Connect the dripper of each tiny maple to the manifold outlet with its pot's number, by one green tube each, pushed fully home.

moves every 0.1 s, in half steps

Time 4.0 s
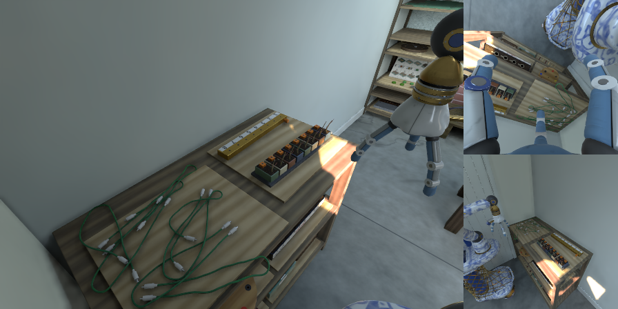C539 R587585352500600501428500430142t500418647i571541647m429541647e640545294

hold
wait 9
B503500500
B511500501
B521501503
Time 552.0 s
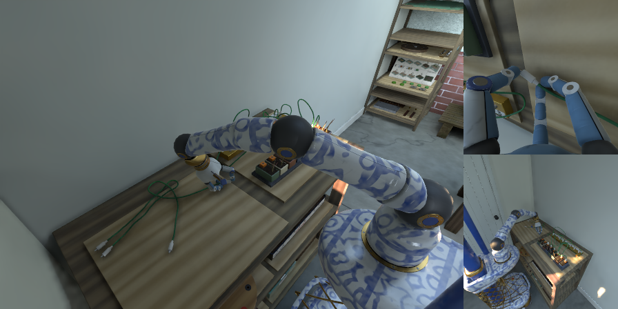C539 R485663415539587530411544490026t500453647i507504647m492504647e530579362

R491502493541514460500
R496502496524508476500
R500502498513504487500
hold
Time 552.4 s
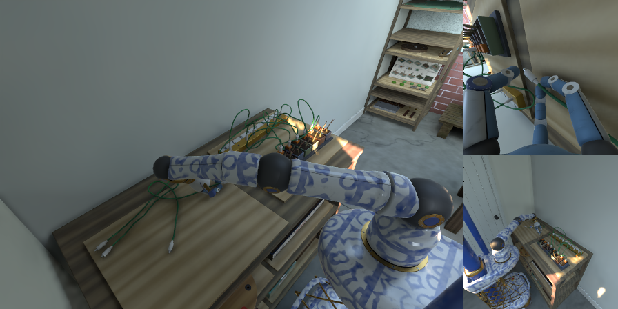C539 R485663414557570543421561506026t500453647i507504647m492504647e524600361

hold
hold
hold
Rt500508500
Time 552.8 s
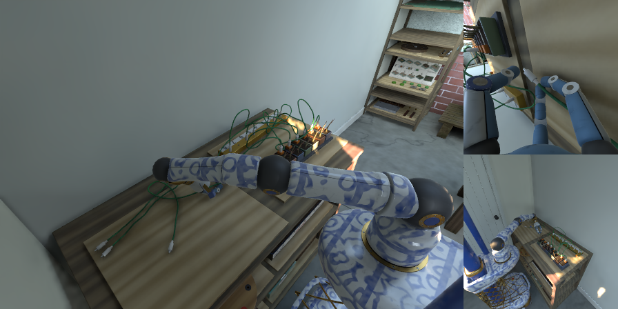C539 R485663414558569543422562507026t500453647i507504647m492504647e524601361

Rt500503502
Rt500503502
Rt500504502
Rt500506501
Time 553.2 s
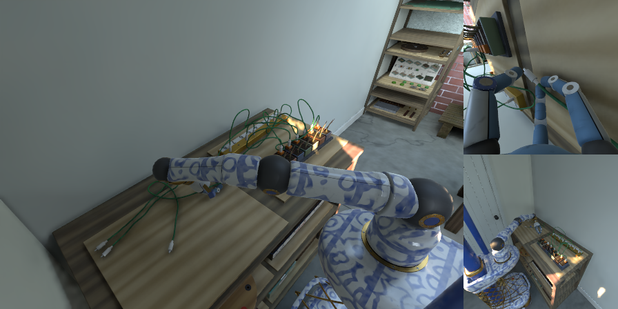C539 R485663414558569543422562507023t500458649i507504647m492504647e524601361

Rt500508500
Rt500508500
Rt500508500
Rt500508499
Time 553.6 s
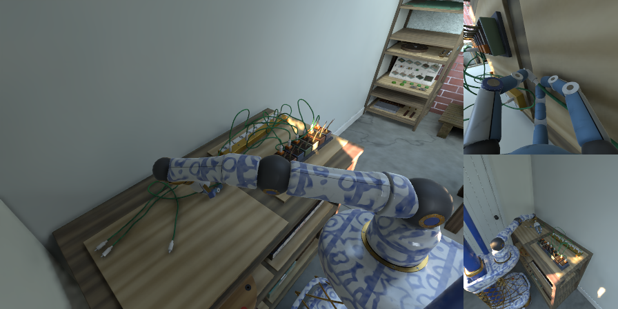C539 R485663414558569543422562507016t500468649i507504647m492504647e524601361

Rt500509499
Rt500509499
Rt500508499
Rt500506499
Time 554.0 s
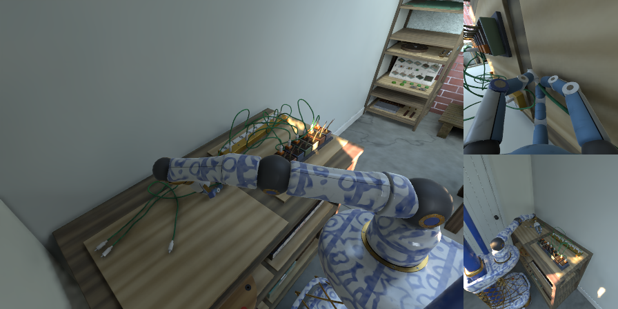C539 R485663414558569543422562507009t500479648i507504647m492504647e524601361

Rt500505498
Rt500502499i497498500m503499500
Ri495497500m505497500
hold
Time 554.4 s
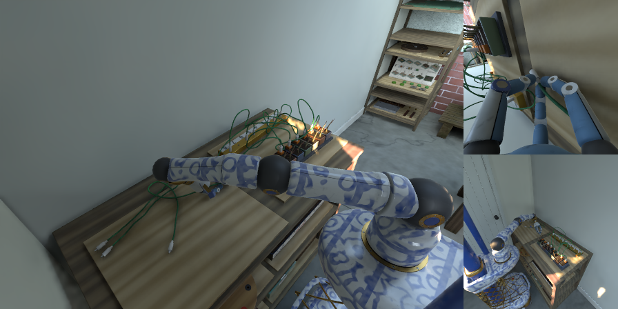C539 R485663414558569543422562507006t500482647i507504648m492504648e524601361

Ri493496499m507497499
Rt500503499i493497496m507497496
Rt500508497i488494492m513494492
Rt500512495i483492488m518492488
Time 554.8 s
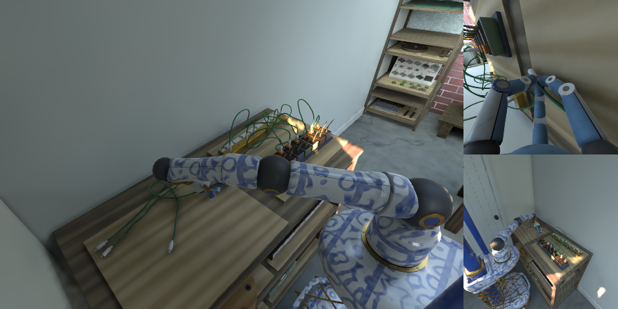C539 R485663414558569543422562507003t500484646i506501648m493501648e524601361

Rt500511495i482492488
hold
R500498500
R500496500m517492489
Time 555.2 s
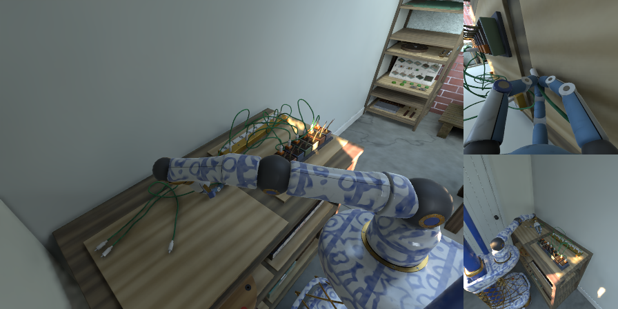C539 R485663414558569543422562507001t500486646i506501648m494501648e524601361

R500492500
R500490500
R500488500
R500488500
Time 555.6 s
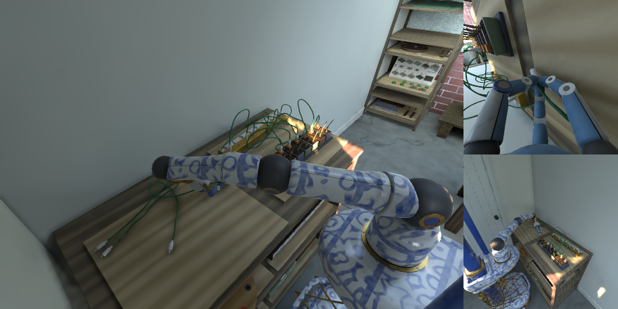C539 R485661414558569543422562506001t500486646i506501648m494501647e524600361

R502492500
R502496500
R500498500
R500498500
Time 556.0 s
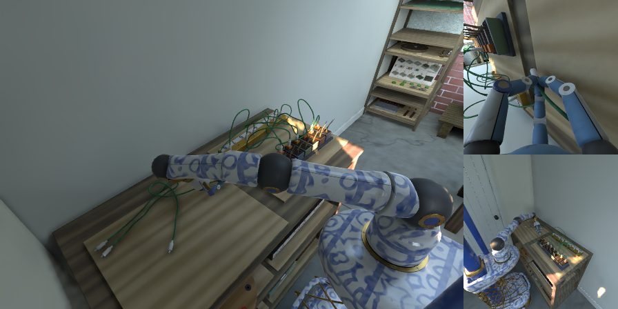C539 R485660414558569543422562506001t500486646i506501648m494501647e524599361

hold
hold
R506480503498500502500
R515458509494500504500
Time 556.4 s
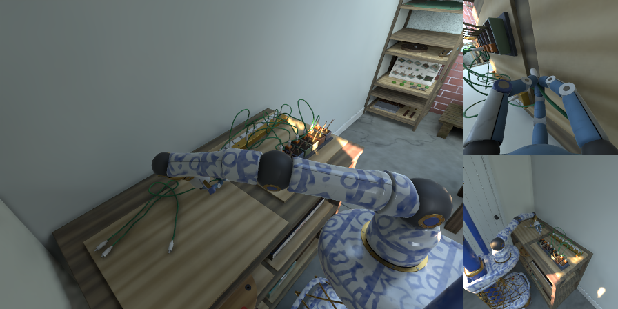C539 R486657414557570542421561506001t500486646i506501648m494501647e524597360

R525430512491498511500
R532412517489496513500
R542402523485496517500e549376492
R551404528482496522500
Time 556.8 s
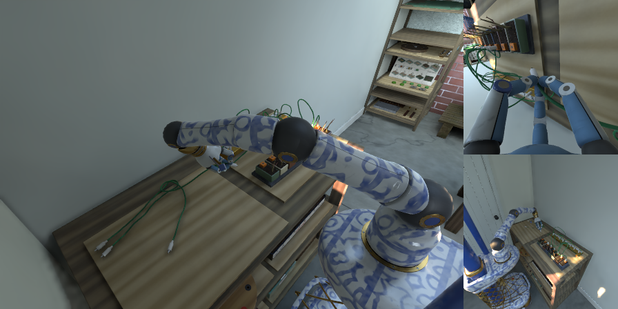C539 R493639418548580537415552498001t500486646i506501648m494501647e531574358

R561418533478494526500
R569440538476492528500
R576464542475492532500
R580480543475492534500
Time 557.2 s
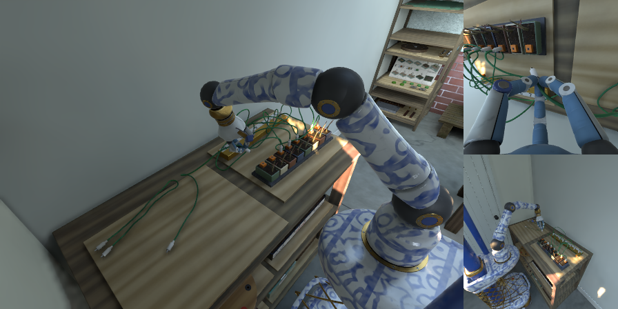C539 R507628426526593524406530486001t500486646i506501648m494501647e550550362

R580492543475490534500
R580498543473490534500
R580504543473490536500
R578508544477490536500
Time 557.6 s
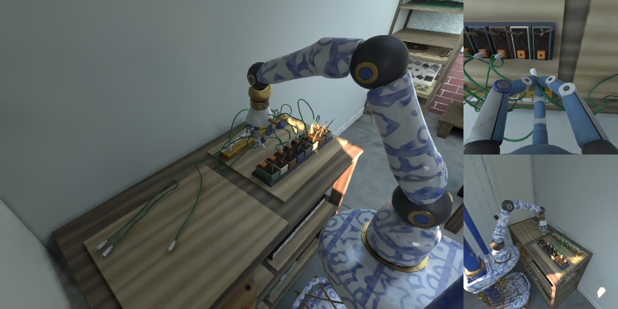C539 R521629434503600509403505477001t500486646i506501648m494501647e569538370

R565522537483492532500
R551536528486494523500
R532538517491496515500
R515530509497498506500
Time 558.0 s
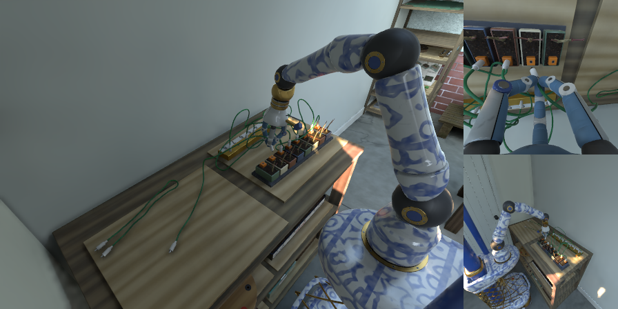C539 R532635440484599498405484473001t500486646i506501648m494501647e577537377

R504518502498498502500
R500510500
hold
R502502500
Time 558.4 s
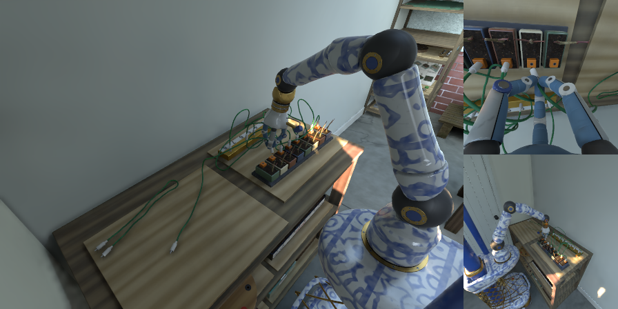C539 R532637440484599497405484472001t500486646i506501648m494501647e577538378

hold
R500500500
hold
hold
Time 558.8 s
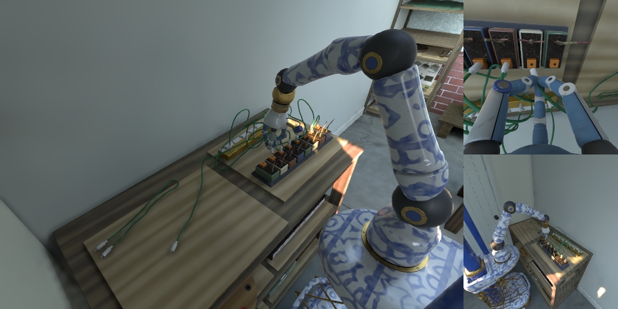C539 R532638440484599497405484472001t500486646i506501648m494501647e577538378

hold
hold
hold
hold
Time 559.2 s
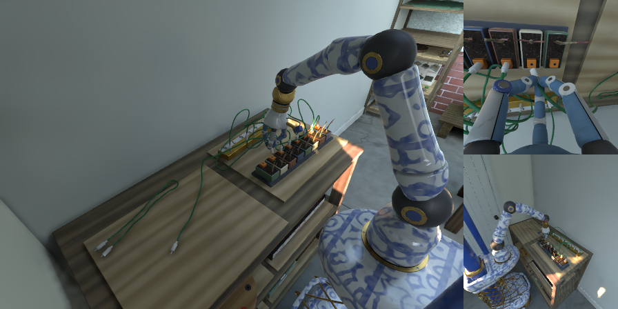C539 R532638440484599497405484472001t500486646i506501648m494501647e577538378

hold
hold
hold
R502500500
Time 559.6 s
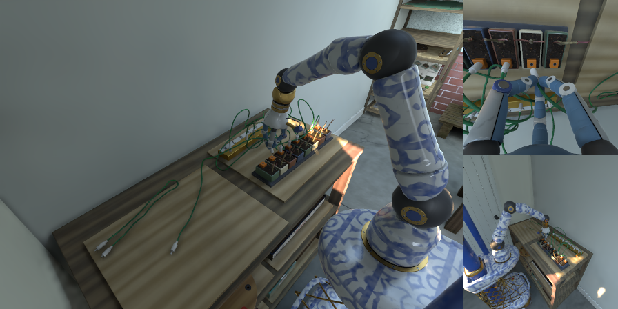C539 R532638440484599497405484472001t500486646i506501648m494501647e577538378

R504510498500500504500
R506518496501500508500
R504516498
R500512500
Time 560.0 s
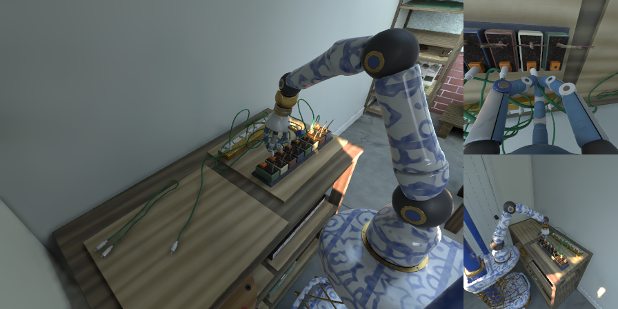C539 R533641439480598498406481472001t500486646i506501648m494501647e578538378

R496510502
R496508504
R498506504
R498506502
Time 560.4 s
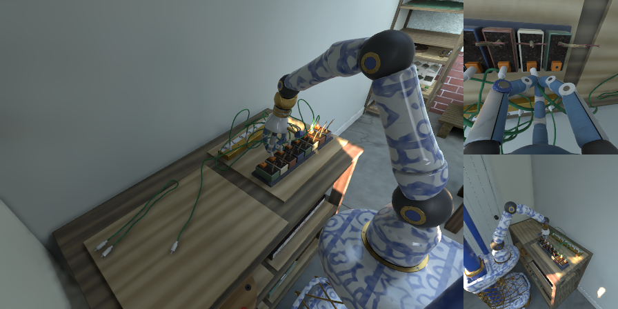C539 R532642440480598498406481472001t500486646i506501648m494501647e577539380

R500508502502500496500
R504508502501500490500
R508508501503500484500
R510508499502500482500
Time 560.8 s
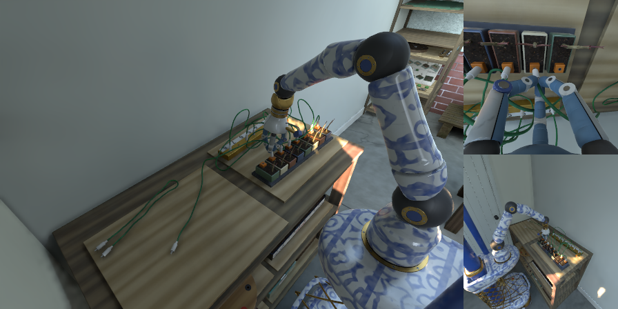C539 R533643441488599499405489472001t500486645i505501647m494502647e575539379

R510510499502500482500
R508510501501500484500
R508510501501502486500
hold
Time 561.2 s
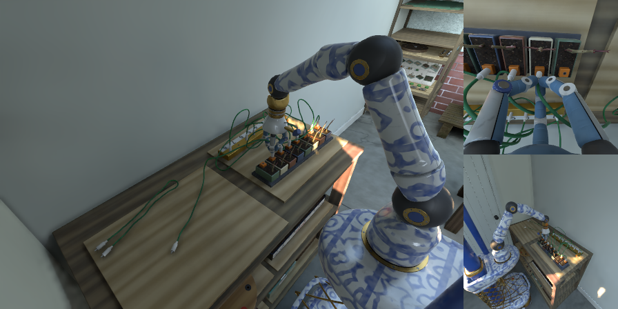C539 R535643441498600500404499472000t500486645i505502647m495502647e572541379

R504508498500500496500
R502508500
hold
R500508500500500498500
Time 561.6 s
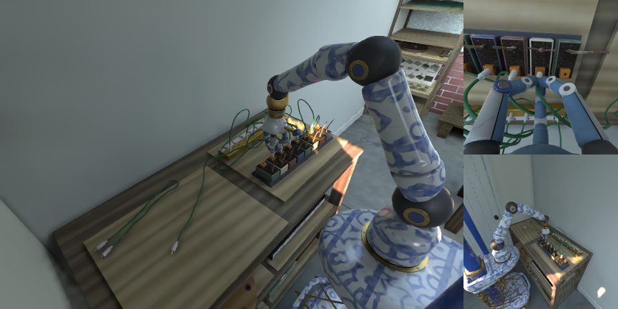C539 R535643441499600500404499472000t500486645i505502647m495502647e571541379

hold
hold
R502508500
hold
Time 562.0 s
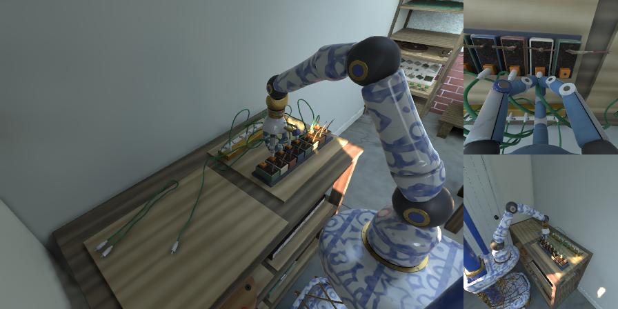C539 R535643441500600501404500472000t500486645i505502647m495502647e571541378

R502508498
R501508494
R500512496
R500518498
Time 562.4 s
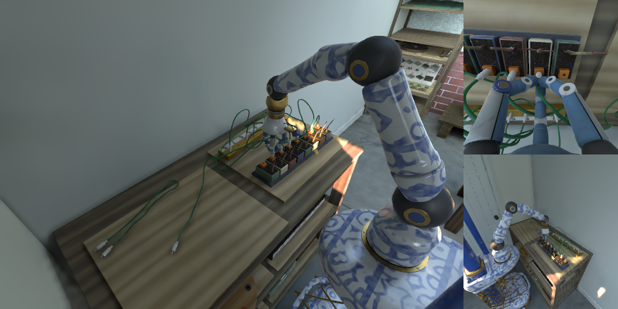C539 R535643440500600501404500472000t500486645i505502647m495503647e571541378

R502524500
R502528498
R502526500e486510503
R504528498
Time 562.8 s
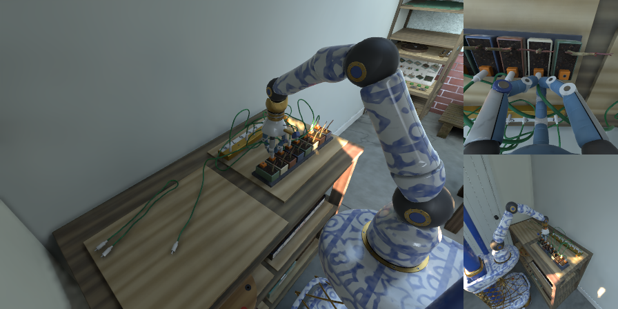C539 R535645440499600501404500472000t500487645i505502646m496504647e570541378

R504528500
hold
hold
hold
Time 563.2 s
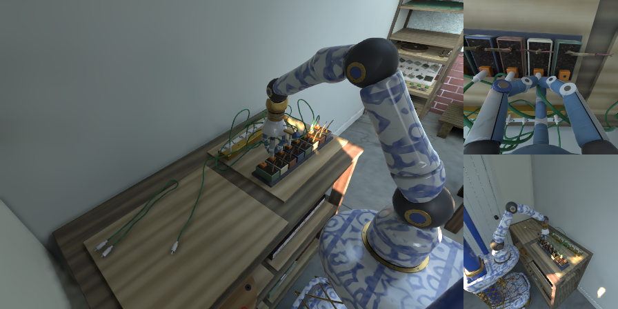C539 R535645440499600501404500472000t500487645i505502646m495504647e570542378

R502512500
R502498500i484491491
R502494500
R502494500
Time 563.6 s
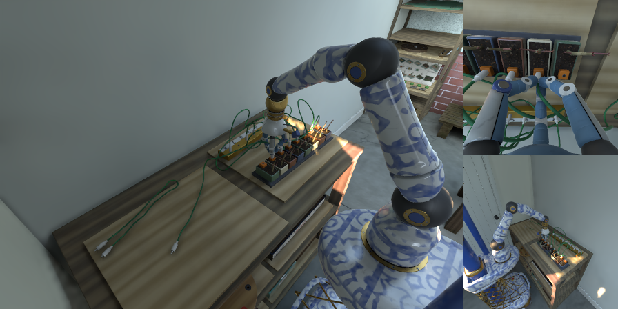C539 R535644440500600500404500472001t500486646i505501647m495503648e570541378

hold
R502496502m516490489
hold
Ri483492489
Ri484492490
R502500500t500503498i493498494m506496494
R502504500t500491500i510508499m489505499
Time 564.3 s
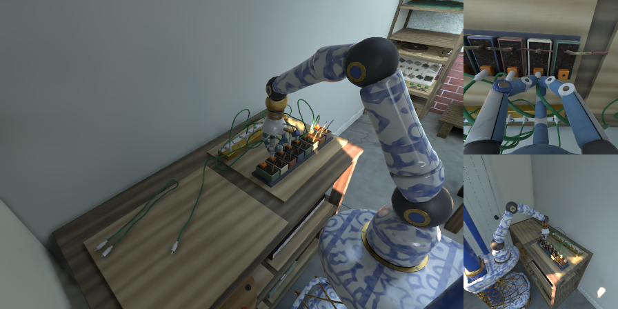C539 R535644440500600500404500472001t500485646i505501647m495504647e570541378

R502502500t500483501i522514500m478512500
Rt500482501i523514500m476513500
R500494500t500490501i516510501
R500488500m493504500
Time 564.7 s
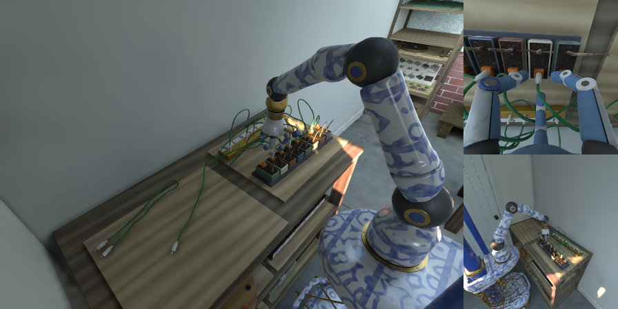C539 R535644440500600500404500472041t500469646i524513646m476514646e570541378

R500470500i503502500
R500450500
R498420496500502500500
R491402491500508500500
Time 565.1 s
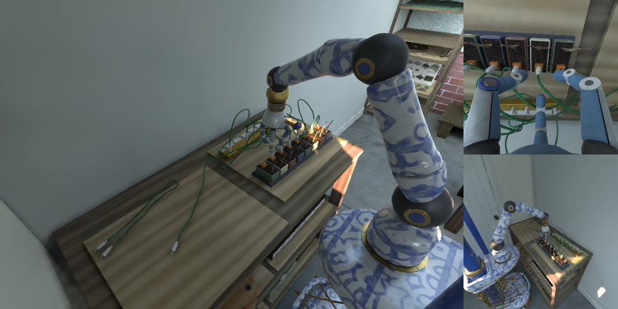C539 R535634440500600501404500472049t500467647i528517646m472516647e573538375

R473408468500524500500
R451432446500542500500
R436460431502554498500
R431482426502558498500
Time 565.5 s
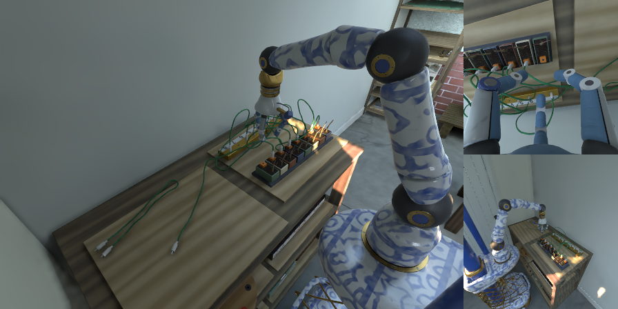C539 R526618430500600502400500499049t500467647i528517646m472516647e575535367

R429496424502560500500
R429500424502560502500
R429502424502560502500
R429502424502560502500
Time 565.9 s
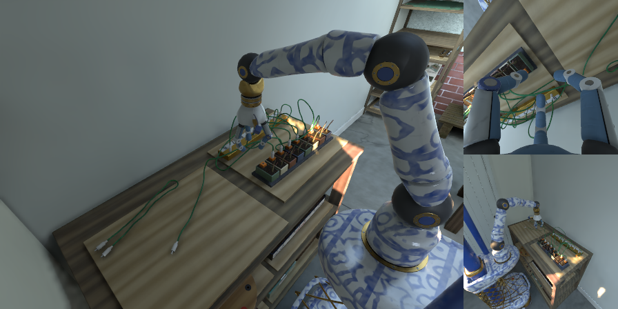C539 R511618414502600503409500542049t500467647i528517646m472516647e570535360

R431508424502560502500e465512463
R431516426502560502500
R431524426504560502500
R434534427504558504500
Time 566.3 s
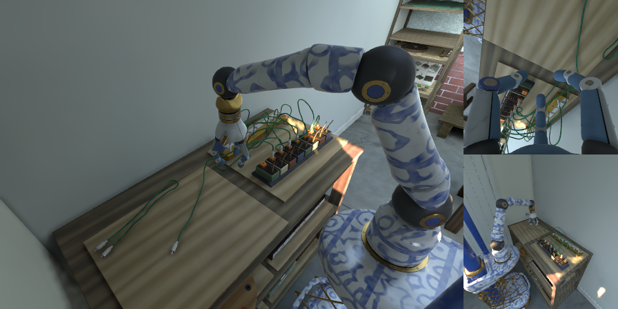C539 R496621398503600505435498576049t500467647i528517646m472516647e562539353

R436546429502556504500
R436552431502554504500
R436558433504554504500
R438560433504554504500
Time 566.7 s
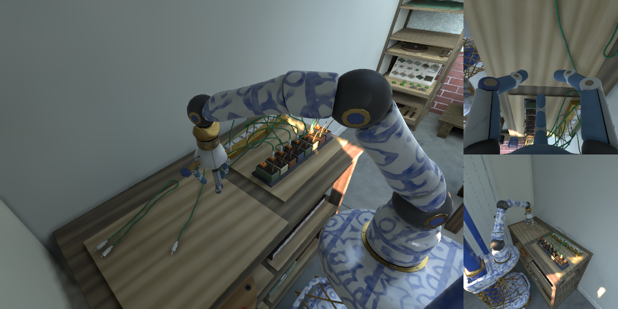C539 R483632383504600507471495595049t500467647i528517646m472516647e551546345

R438562433504552504500
R438562433504552506500
R440562435504552506500
R440560435502552506500
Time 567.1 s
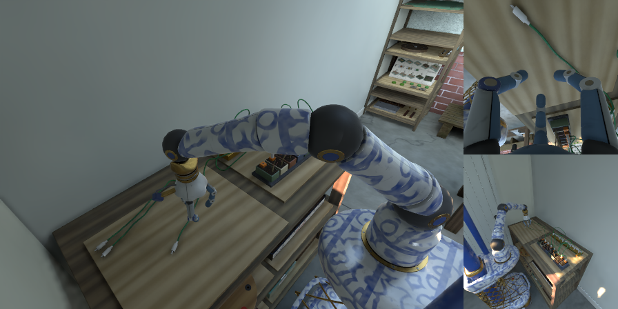C539 R471643370504600508505491600049t500467647i528517646m472516647e540558338

R443556441502548506500
R451550446502542506500
R465536461502532504500
R476522476502520502500
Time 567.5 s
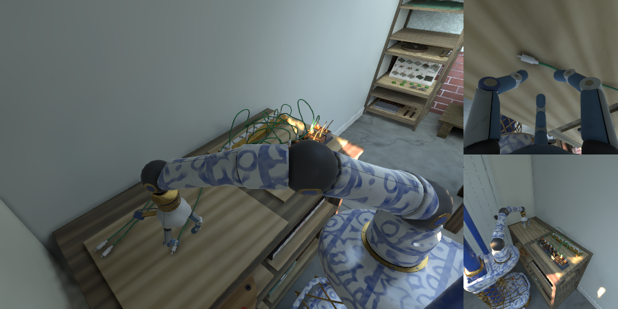C539 R459656357505599509539489591049t500467647i528517646m472516647e533571333

R489510489
R498502496500502502500
hold
R500498502
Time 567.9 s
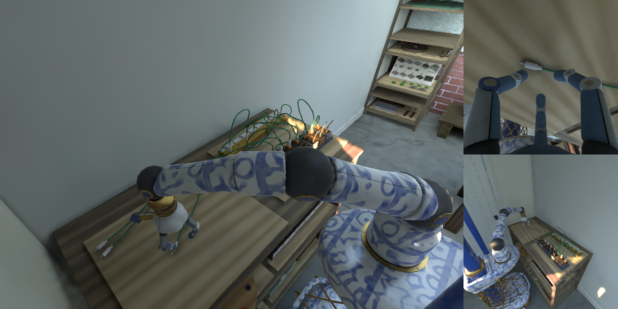C539 R458657356504599510543489590049t500467647i528517646m472516647e532573332

Rt500493500i497498501m503498501
hold
Rt500492500m503498501
Rt500492500i497498501m503498501
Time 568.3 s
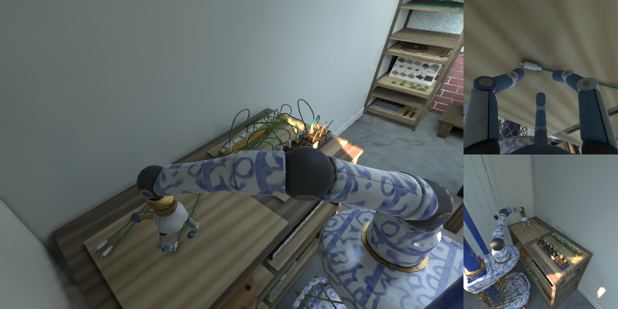C539 R458657356504599510543489590050t500460647i526515647m474515648e532573332

Rt500493500i497498501m503498501
Ri497498501m503498501
Ri496498500m504498500
Ri495497499m505497499
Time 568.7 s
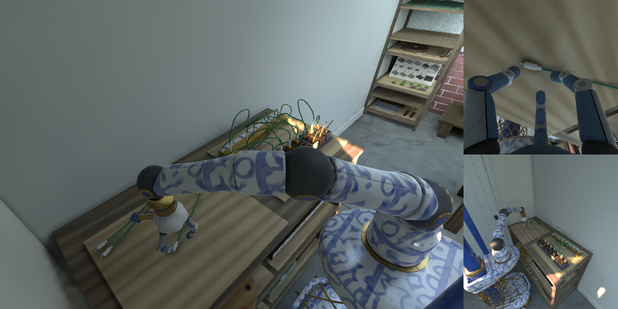C539 R458657356504599510543489590049t500454647i523513648m478513649e532573332

Ri495497499m505497499
Ri495497499m505497499
Ri495497499m505497499
Ri495497499m504498499
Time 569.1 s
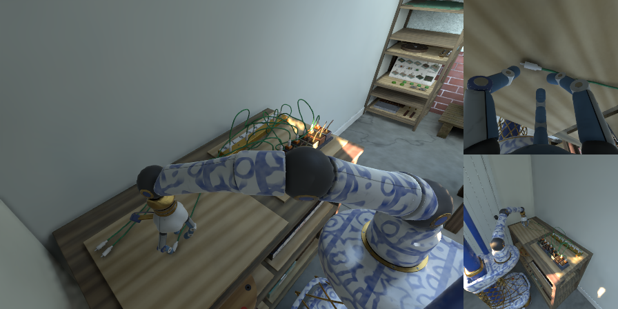C539 R458657356504599510543489590040t500454647i517510647m484509647e532573332

hold
R500502502498498500500
R495510506494488502500
R489516513488476503500
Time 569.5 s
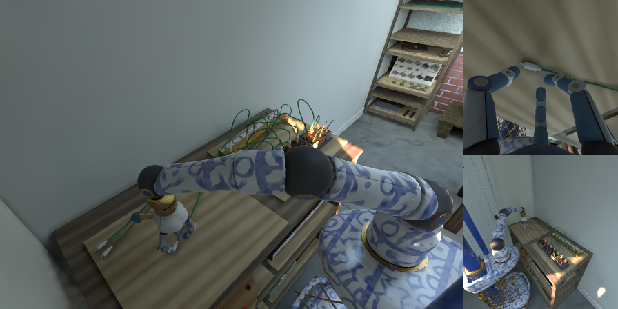C539 R458657356504600509542490590036t500453647i513508647m486508647e531573333

R487520515486472505500
R487518515488474505500
R493514509492484503500
R498510504
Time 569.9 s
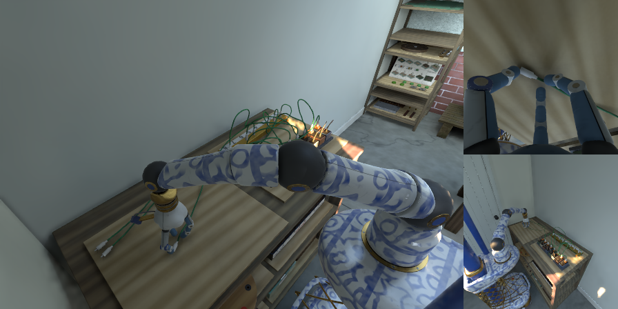C539 R455662359500600500524500597036t500453647i513508646m486508647e530575339

R500506498
R500504496t500500499
R500506496
R500506496t500499499
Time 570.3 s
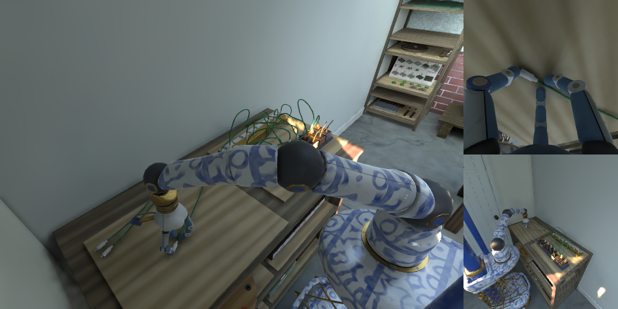C539 R455663358500600500523500597035t500454646i513508646m486508647e530575339

R500504496t500499500
Rt500499501
R500502498
Rt500501502
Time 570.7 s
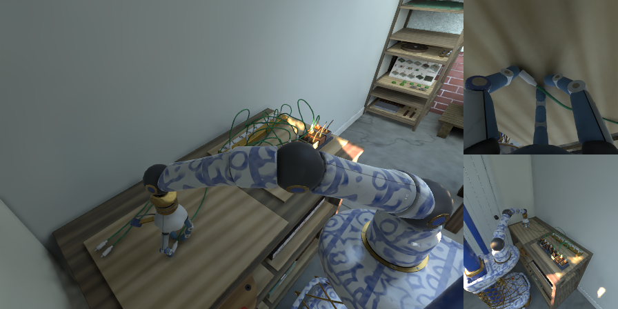C539 R455663358500600500524500597036t500452647i513508646m486508647e530575339

Rt500502501
Rt500503501
Rt500503500
Rt500503499
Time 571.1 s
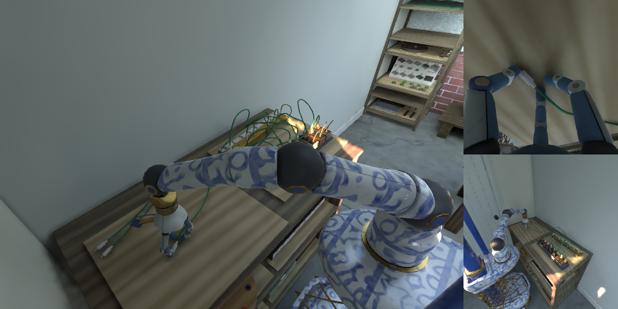C539 R455664357500600500524500597036t500453648i513508646m486508647e530575339

Rt500503497i494496500m507496500
Rt500502497
Rt500501497i495497500
Rt500499499
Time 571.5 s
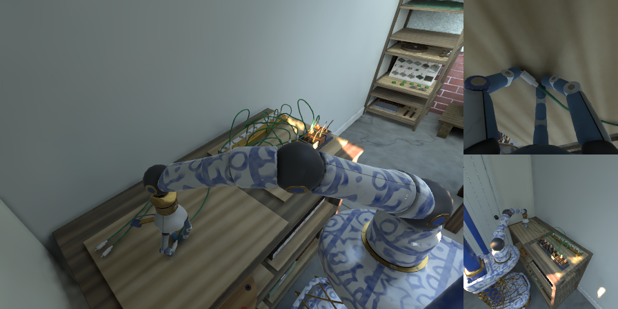C539 R455664358500600500524500597026t500455645i508504647m492505647e530575339

Rt500498501
Rt500498503
hold
hold
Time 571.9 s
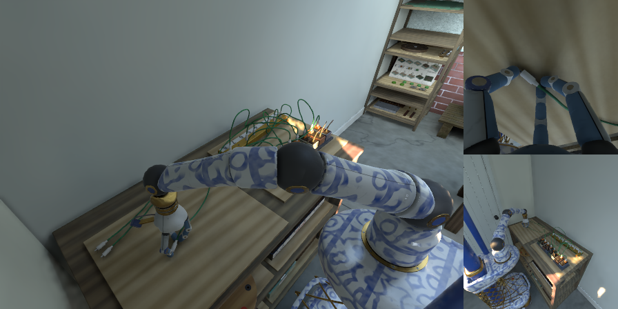C539 R455664358500600500524500597027t500452647i508504647m492505647e530575339

Rt500502501
Rt500503500
hold
Rt500503499
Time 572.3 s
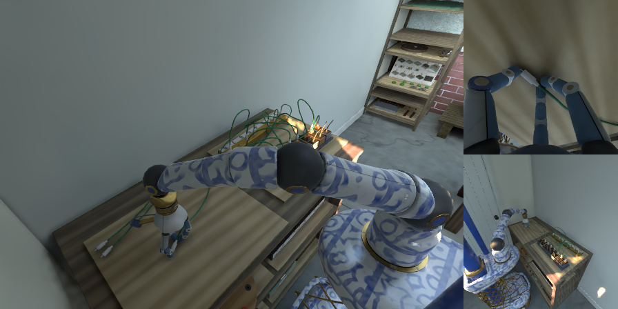C539 R455664358500600500524500597026t500454647i508504647m492505647e530575339

Rt500502498
Rt500500498
Rt500498499
Rt500498501
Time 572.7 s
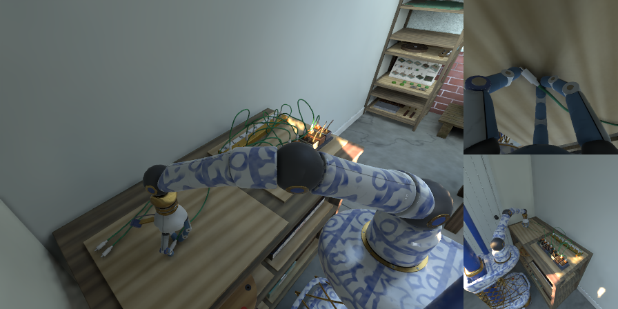C539 R455664358500600500524500597026t500455645i508504647m492505647e530575339

hold
hold
hold
hold
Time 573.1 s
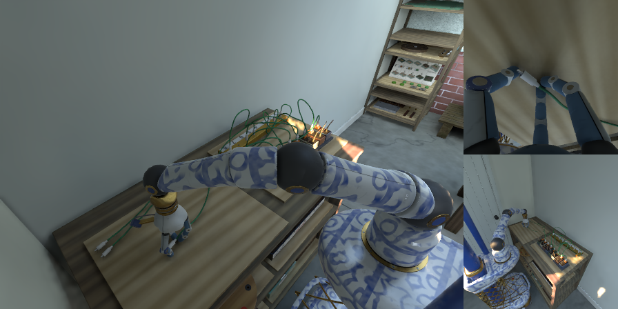C539 R455664358500600500524500597026t500453646i508504647m492505647e530575339

R500498504480500506500e502492524
R503496508459500510500
R505496512441500513500
R503498512433500516500
